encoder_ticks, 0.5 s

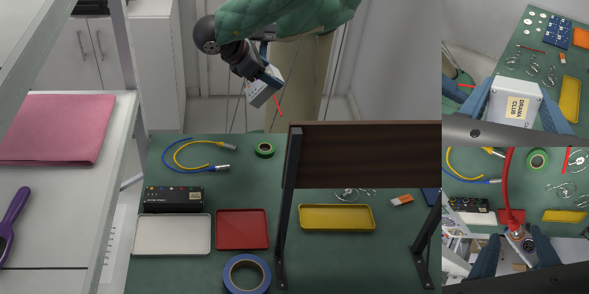R joints 130 -7 -112 122 -110 45 -101, 472 327 280, 39 39 -83, -86 48 -18, 43. L joints -35 133 21 126 126 -99 16, 474 410 299, -66 35 -66, 50 87 -4, 60. Torso joints 736. Camera 1157 1017 924, -46 -55 -69, -76 65 -1
3522,1967,774,3433,801,2561,903,43,1653,3566,2285,3484,3486,918,2229,60,736

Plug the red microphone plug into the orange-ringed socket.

3548,1999,795,3475,849,2562,894,58,1645,3552,2266,3411,3489,1003,2341,50,737
